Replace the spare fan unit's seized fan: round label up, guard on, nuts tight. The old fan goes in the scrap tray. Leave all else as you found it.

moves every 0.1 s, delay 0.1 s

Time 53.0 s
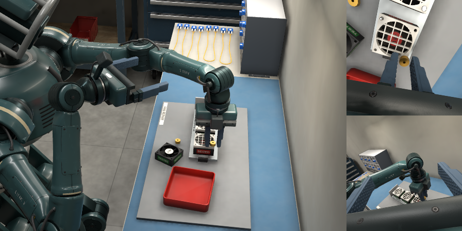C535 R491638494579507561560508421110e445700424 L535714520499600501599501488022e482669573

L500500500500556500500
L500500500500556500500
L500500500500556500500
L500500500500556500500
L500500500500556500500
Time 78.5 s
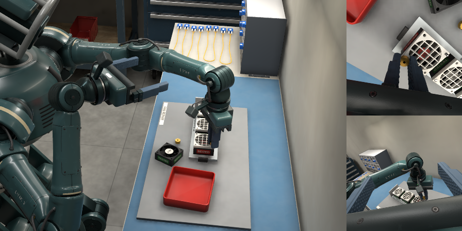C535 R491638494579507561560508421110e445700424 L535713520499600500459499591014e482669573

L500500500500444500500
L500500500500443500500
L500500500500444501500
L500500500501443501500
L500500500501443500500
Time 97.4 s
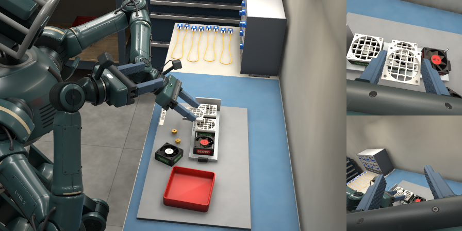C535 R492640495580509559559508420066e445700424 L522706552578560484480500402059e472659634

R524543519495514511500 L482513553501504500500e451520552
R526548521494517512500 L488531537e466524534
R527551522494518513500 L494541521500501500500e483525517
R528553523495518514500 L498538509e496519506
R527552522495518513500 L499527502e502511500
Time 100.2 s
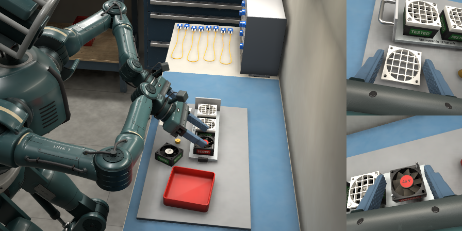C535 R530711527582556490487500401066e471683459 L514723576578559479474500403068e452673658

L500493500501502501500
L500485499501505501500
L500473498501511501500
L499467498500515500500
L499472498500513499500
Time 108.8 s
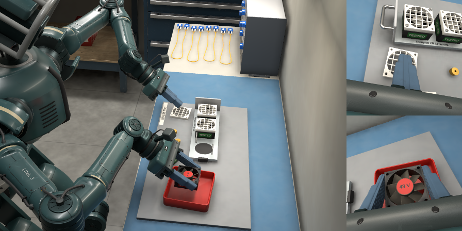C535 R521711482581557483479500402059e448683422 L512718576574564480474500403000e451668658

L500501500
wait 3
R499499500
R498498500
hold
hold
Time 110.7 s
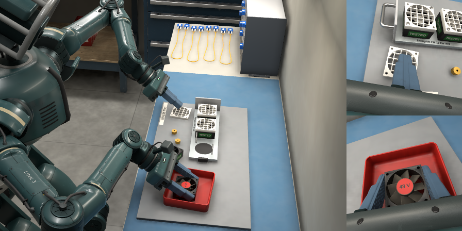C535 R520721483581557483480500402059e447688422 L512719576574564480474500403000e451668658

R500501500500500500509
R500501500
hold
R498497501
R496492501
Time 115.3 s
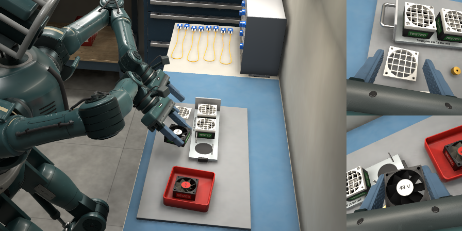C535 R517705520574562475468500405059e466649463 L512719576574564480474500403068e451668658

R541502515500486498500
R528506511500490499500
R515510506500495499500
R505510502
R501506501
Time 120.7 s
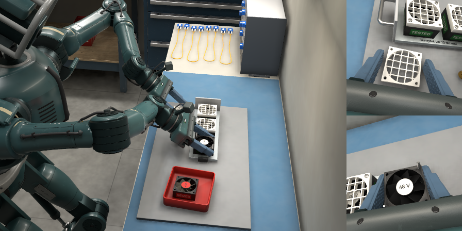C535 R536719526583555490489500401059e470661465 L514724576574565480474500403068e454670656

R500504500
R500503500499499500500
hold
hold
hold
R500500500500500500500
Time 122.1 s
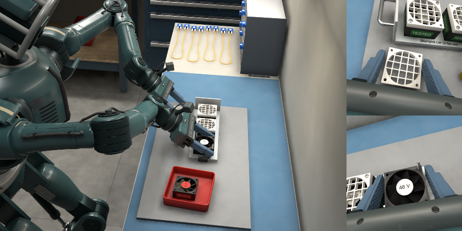C535 R536719526583555491489500401068e470661465 L515724576574565480474500403063e454670656

L500500500500500500496
hold
L500501500
L500500500
R498497500 L500495500500500500496
R495491500 L500488500
R489478501500498501500 L499480500500499500500
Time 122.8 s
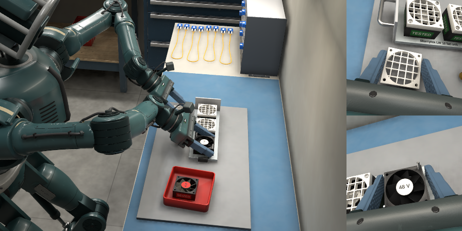C535 R535719526583555491489500401068e470661465 L515723576574565480474500403059e453670656

R483466500500497501500 L499474500500498500500
R478464487500496501500 L500471498
R477471470500494501500e478478458 L501473494500498500500
R477480454500494501500e471484445 L506478482500498500500e516482484
R478487448500494500500e466492442 L510486470500497500500e528480471
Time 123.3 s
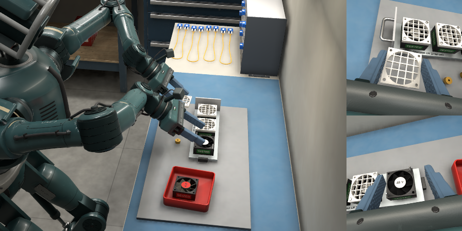C535 R526704521583556496495500400068e464651454 L515711575574565482477500403059e453665656

R479492446500494501500e460499441 L513494460500497500500e536483461
R479492446500494501500e454504442 L514498455500497500500e537487454
R479491445500495501500e448508445 L515500452500497500500e535490451
R479490445499495501500e442513449 L515500452500497500500e532493450
R480491450499495501500e442517457 L515500453e526495451
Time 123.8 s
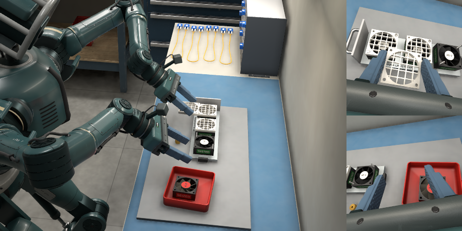C535 R515699494582557505506500400068e441651423 L522707555575565486482500402059e470657635

R482492455500495500500e444521465 L514500453499498500500e521497451
R486495465500496500500e456519476 L514500455499497499500
R491497476 L513501458500497499500
R496498489 L509505471
L505509485
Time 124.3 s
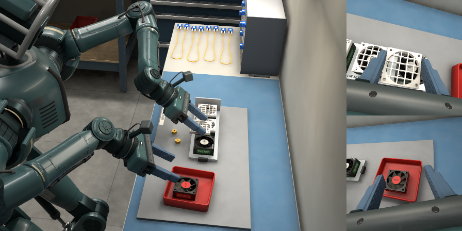C535 R506695473581557511514500401068e417660407 L529707531576565490487500401059e481655610

R500500500500500500500 L502508496
L501504499
hold
hold
hold
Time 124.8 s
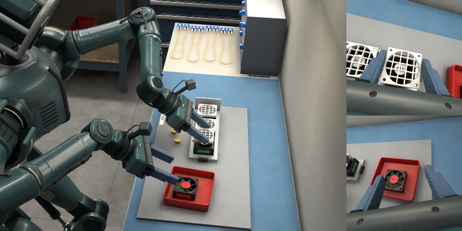C535 R506695472581557511514500401068e415661407 L531710527576565490487500401059e482657605

hold
L499500500
L497499500
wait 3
L502501501
L504503501501499500500
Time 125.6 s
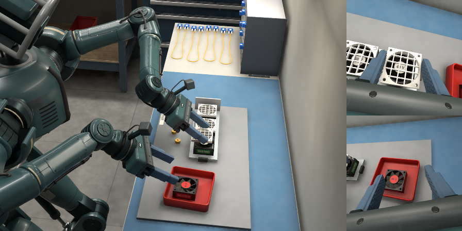C535 R506695472581557511514500401068e416661407 L530710527576565490487500401059e482657605

L505505500
L504506499
L502508500501500500500
L501509501
L500509500
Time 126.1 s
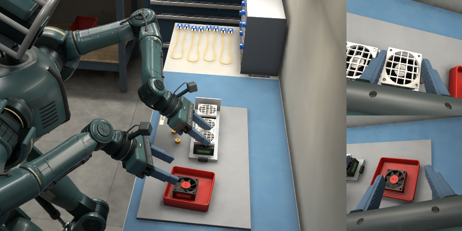C535 R506695472581557511514500401068e416661407 L532712527576565492488501401059e483659604

L500508500
L500505500
L500502500
hold
hold
L500502500500500500510
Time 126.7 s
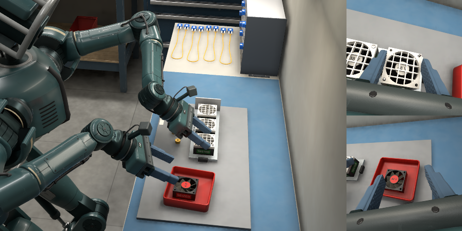C535 R506695472581557511514500401068e416661407 L532715527576565492488501401059e483660604

L500502500500500500509
hold
R500499500
L498496501
L495489501
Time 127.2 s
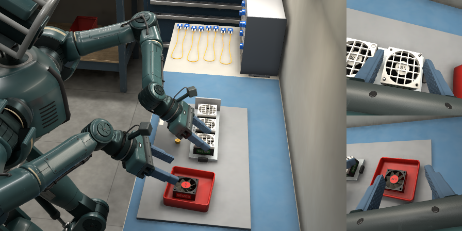C535 R506695472581557511514500401068e415661407 L532715527576565492488501401068e483661604

L490483502498498504500
L485482505494494511500
L481488508491488518500e496492508
L481497509489484523500e498497506
L481503509489482526500
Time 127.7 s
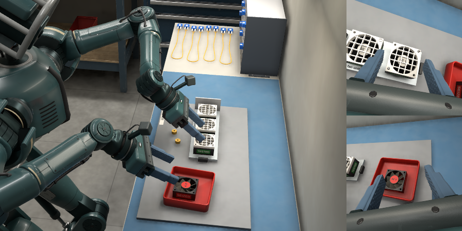C535 R506695472581557511514500401068e415661407 L526709529567574493497493400068e482657607

L481505509490481526500
L481505510492479526500
L481504510494478526500
L481503509496478525500
L482503509498479523500
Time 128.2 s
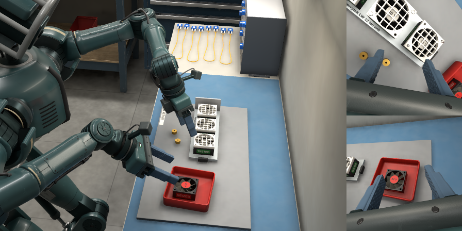C535 R506695472581557511514500401068e415661407 L516710534529596497538485409068e482660609

L485502507500483519500
L490501505501488513500
L494500502501494507500
L498500501500498503500
L500500500
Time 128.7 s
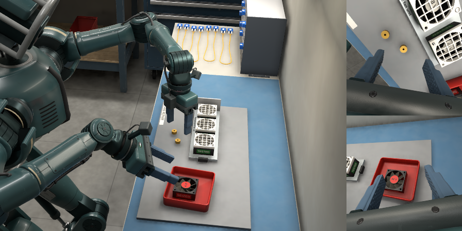C535 R506695472581557511514500401068e415661407 L509711538500600500564500423068e483662607

L500501500500500500500
L500501500
hold
L501500500500500500496
L500503500
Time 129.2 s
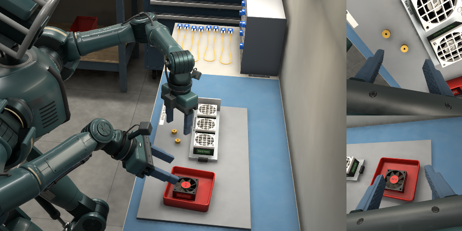C535 R506695472581557511514500401068e415661407 L509711538499600500564500423068e483662607

L500506500500500500496
L500508500500500500496
L500508500500500500496
L500508500500500500496
L500509500500500500496
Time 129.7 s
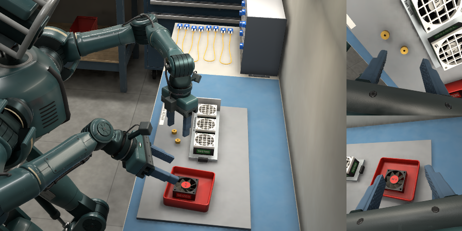C535 R506695472581557511514500401068e415661407 L509714537499600500564500423058e483664608

L500510500500500500496
L500512500500500500496
L500515500500500500496
L500518500500500500496
L500517500500500500496
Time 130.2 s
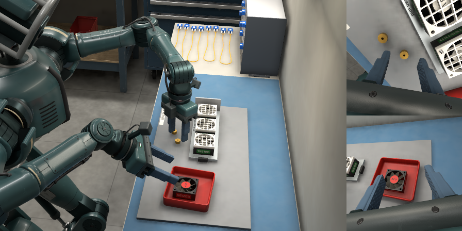C535 R506695472581557511514500401068e415661407 L509720537499600500564500423048e484666608

L500514500500500500496
L500508500500500499496
L500503500500500500496
L500500500500500500496
L500500500500500500496
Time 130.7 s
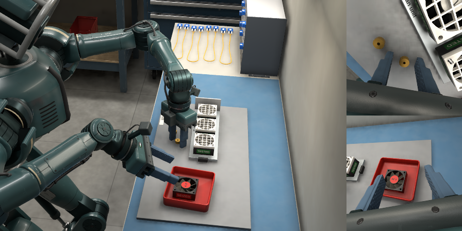C535 R506695472581557511514500401068e415661407 L509726537500600500564500423038e484669608

L500500500500500500496
L500500500500500500496
L500500500500500500496
L500500500500500500470
hold
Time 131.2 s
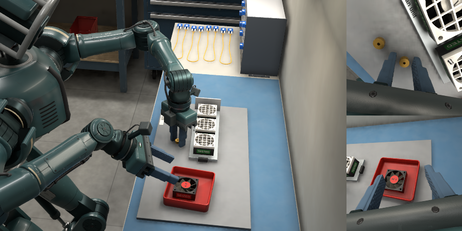C535 R506695472581557511514500401068e415661407 L509726537500600500564500423028e484669608

hold
hold
L500498500
L500493500
L500486500
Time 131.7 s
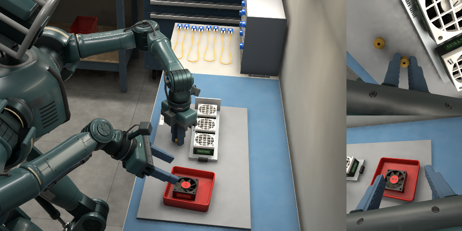C535 R506695472581557511514500401068e415661407 L509725538500600500564500423014e484669608

L500474500
L502463499
L509457497
L518461496
L529477494
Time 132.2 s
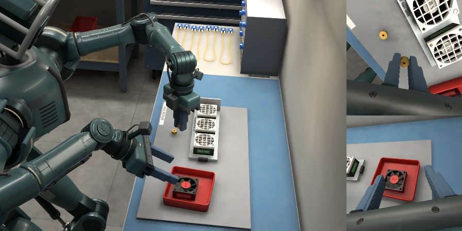C535 R506695472581557511514500401068e415661407 L512709537500600500564500423014e483663606

L533496493
L524508495
L512511498
hold
L501503500
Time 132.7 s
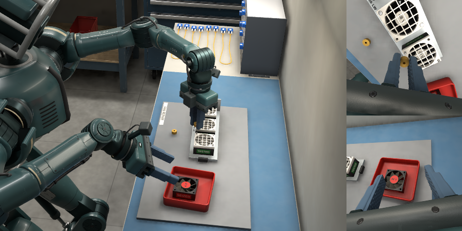C535 R506695472581557511514500401068e416661407 L523708535500600500564500423014e484662598

hold
hold
L500505500
L501509499
L501511499
L501509499500501500500
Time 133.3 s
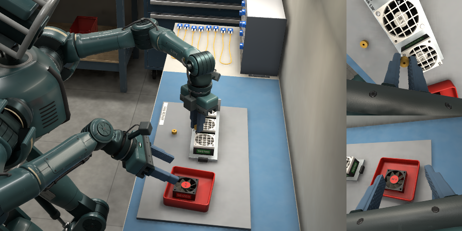C535 R506695472581557511514500401068e415661407 L523711534500600500564500423014e484663598

L500507500500505500500
L500505501500511500500
L500504500500516500500
L500504500500518500500
L500502499500519500500
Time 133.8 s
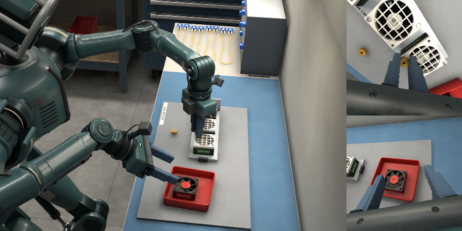C535 R506695472581557511514500401068e415661407 L523714534500600500550500413014e485665598

L500502500500519500500
L500502500500518500500
L500502500500517500500
L500502499500511500500
hold
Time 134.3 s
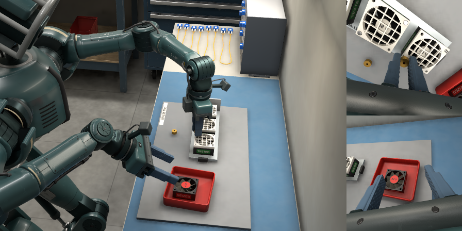C535 R506695472581557511514500401068e415661407 L523714534500600500520500402014e485665598

hold
L500502500500502500500
L500502500500508500500
L500502500500526500500
L500502500500544500500
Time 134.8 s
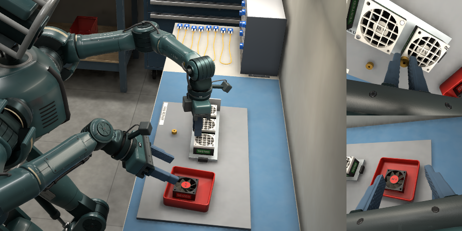C535 R506695472581557511514500401068e415661407 L523714534500600500510500400014e485665598

L500502500500554500500
L500502500500556500500
L500502500500556500500
L500502500500556500500
L500502500500557500500
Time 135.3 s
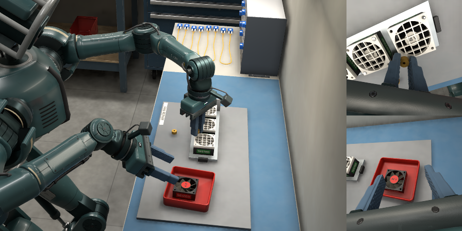C535 R506695472581557511514500401068e415661407 L523714534500600500425500434014e485667598

L500502500500556500500
L500502500500557500500
L500502500500556500500
L500502500500556500500
L501502500500554500500
